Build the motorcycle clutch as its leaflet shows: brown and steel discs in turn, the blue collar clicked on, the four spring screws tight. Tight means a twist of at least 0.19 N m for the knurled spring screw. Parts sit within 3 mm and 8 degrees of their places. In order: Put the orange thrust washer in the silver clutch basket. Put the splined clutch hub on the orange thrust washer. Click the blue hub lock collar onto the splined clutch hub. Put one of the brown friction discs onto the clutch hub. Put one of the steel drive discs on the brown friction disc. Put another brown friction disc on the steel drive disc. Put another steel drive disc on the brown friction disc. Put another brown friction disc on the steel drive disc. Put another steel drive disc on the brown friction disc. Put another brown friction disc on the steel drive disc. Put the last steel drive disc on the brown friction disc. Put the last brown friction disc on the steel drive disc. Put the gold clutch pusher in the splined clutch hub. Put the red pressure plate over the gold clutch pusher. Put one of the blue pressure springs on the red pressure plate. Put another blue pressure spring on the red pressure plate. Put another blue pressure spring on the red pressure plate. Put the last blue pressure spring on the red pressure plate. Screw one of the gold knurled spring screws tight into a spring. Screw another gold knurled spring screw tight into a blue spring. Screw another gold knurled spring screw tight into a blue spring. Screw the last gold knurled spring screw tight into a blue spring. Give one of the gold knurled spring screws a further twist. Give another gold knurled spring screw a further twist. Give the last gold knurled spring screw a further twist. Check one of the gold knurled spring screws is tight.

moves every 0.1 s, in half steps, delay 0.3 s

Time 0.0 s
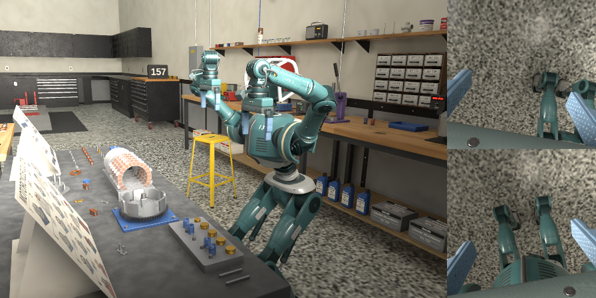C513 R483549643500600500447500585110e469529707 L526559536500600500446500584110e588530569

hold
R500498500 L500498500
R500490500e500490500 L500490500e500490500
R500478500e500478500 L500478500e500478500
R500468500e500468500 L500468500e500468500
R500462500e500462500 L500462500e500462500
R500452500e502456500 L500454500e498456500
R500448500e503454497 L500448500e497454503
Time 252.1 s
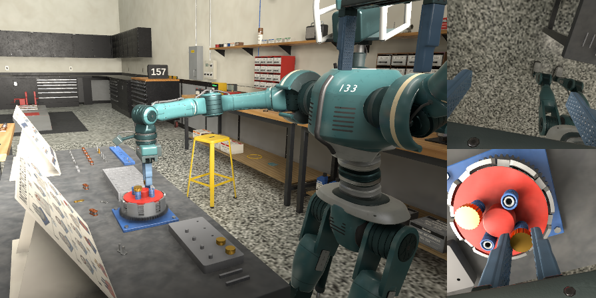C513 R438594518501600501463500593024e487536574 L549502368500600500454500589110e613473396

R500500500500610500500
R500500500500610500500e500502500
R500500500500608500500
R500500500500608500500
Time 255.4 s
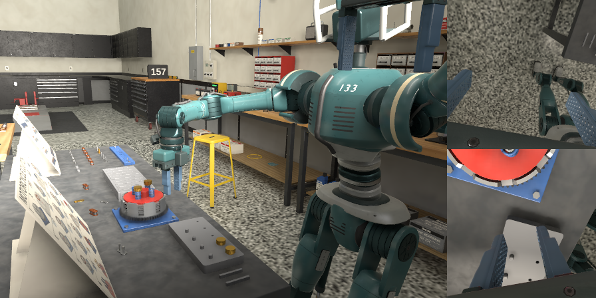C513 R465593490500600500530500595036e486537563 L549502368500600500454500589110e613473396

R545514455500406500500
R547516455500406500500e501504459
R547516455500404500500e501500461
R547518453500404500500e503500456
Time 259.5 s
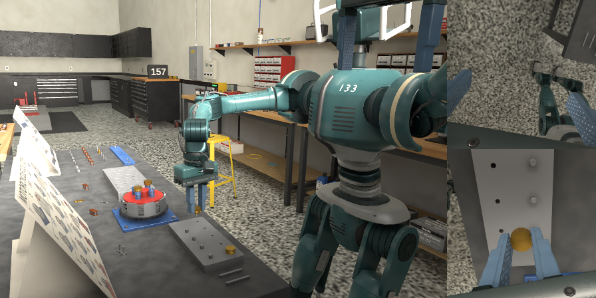C513 R473594477500600500435500424023e485533549 L549502368500600500454500589110e613473396

R411468571500420500500
R411474569500422502500e502482534
R409480571500424502500e503482530
R410486573500428502500
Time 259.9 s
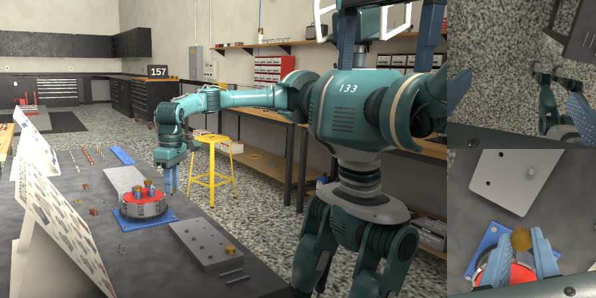C513 R455586492500600500487500401023e485530559 L549502369500600500454500589110e613473396

R412496573500432500500
R421510567500442500500
R434522554500452502500
R460528531500470502500
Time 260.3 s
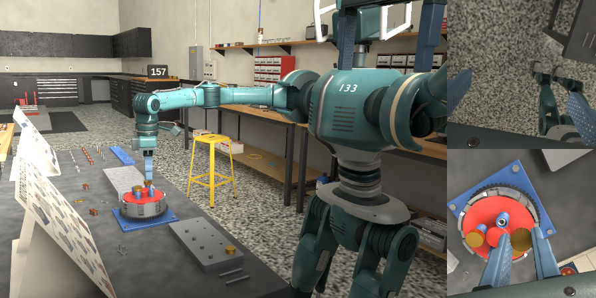C513 R438584505500600500531500405023e485528564 L549502369500600500454500589110e613473396

R482528512500484502500
R497518503
hold
hold
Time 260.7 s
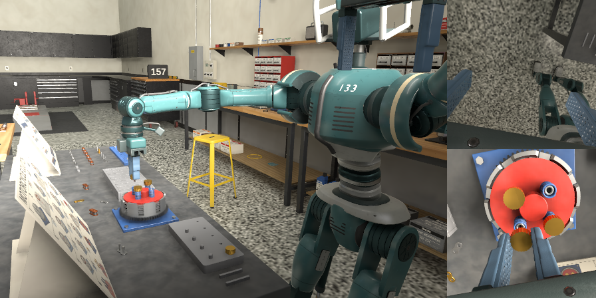C513 R428589513500600500553500415023e485530563 L548502368500600500454500589110e613473396

hold
R500502500
R502506500
R502512500
R500514500
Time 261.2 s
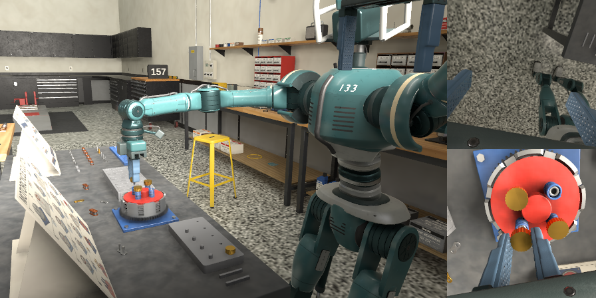C513 R429590513499600500554500416023e485531563 L549502368500600500454500589110e613473396

R500512500
R500510500
hold
R500502500
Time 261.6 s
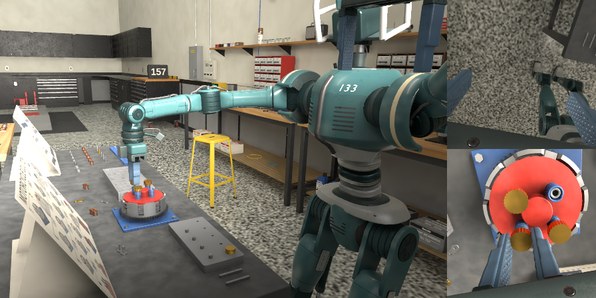C513 R429593513499600500554500416023e485532563 L549502368500600500454500589110e613473396

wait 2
R500502500500550500500e497494497
R500502500500600500500
R500502500500622500500
R500502500500622500500
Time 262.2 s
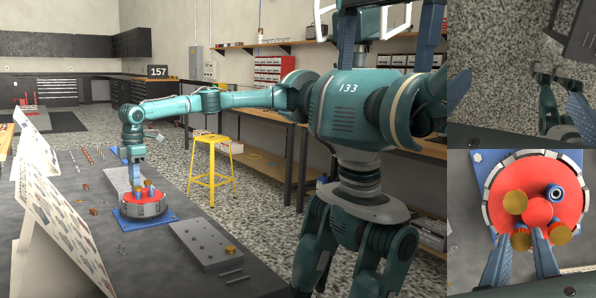C513 R429593513499600500551500414023e485532563 L549502368500600500454500589110e613473396

R500502500500622500500e500500498
R500502500500620500500
R500502500500622498500
R502502500500624498500e500498498
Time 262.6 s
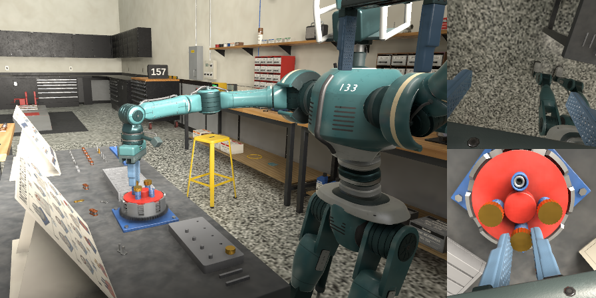C513 R429593513499600500466500406023e485532563 L549502368500600500454500589110e613473396

R502502500500622500500
R502502500500622500500
R500502500498622500500
R500502500498622500500e498500498
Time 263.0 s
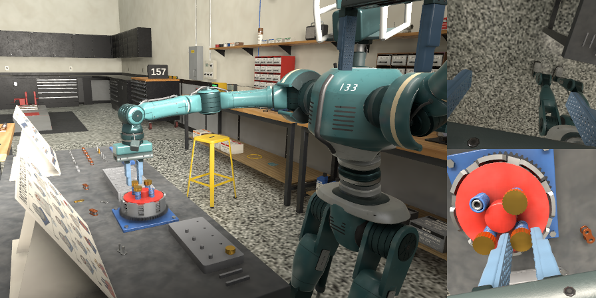C513 R429593513499600501405500468023e485532562 L549502368500600500454500589110e613473396

R500502500498622500500
R500502500500622500500
R500502500500622500500
R502502500498622500500e498500502
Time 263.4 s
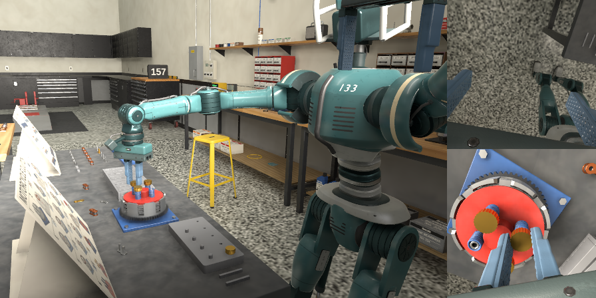C513 R429593513500600501416499554023e485532562 L549502368500600500454500589110e613473396

R502502500498624500500
R500502500500622500500
R500502500500622500500e500502498
R500502500498622500500
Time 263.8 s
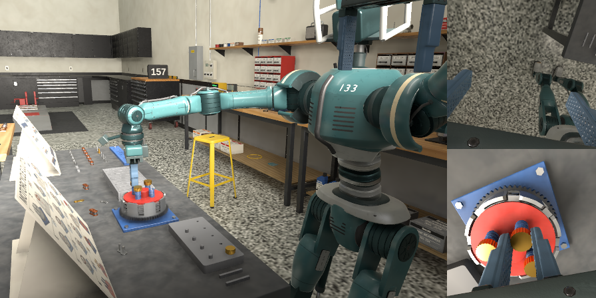C513 R429593513500600501489499599023e485532563 L549502368500600500454500589110e613473396

R500502500498624500500
R500502500500624500500e500496502
R500502500500622500500
R500502500498622500500
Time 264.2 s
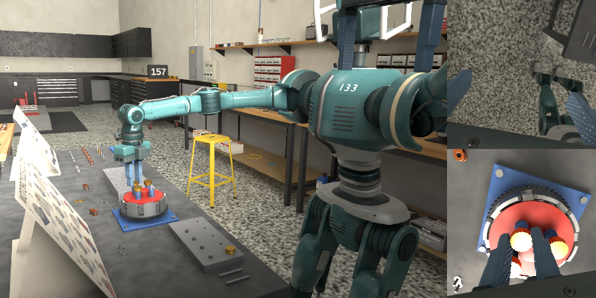C513 R429593513500600500571500570023e485533562 L549502368500600500454500589110e613473396

R500502500498624500500
R500502500500616500500
R500502500500574500500e500494502
hold
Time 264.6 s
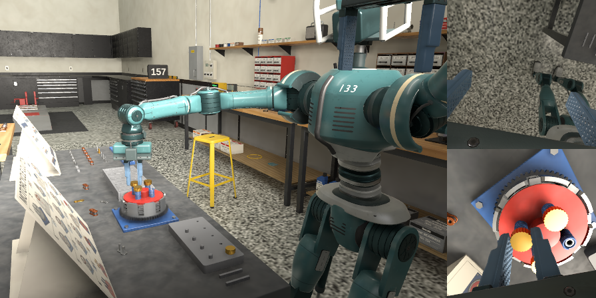C513 R429594513500600500599500489023e485533563 L549502368500600500454500589110e613473396

hold
hold
R500502500500500500514
R500502500500500500508
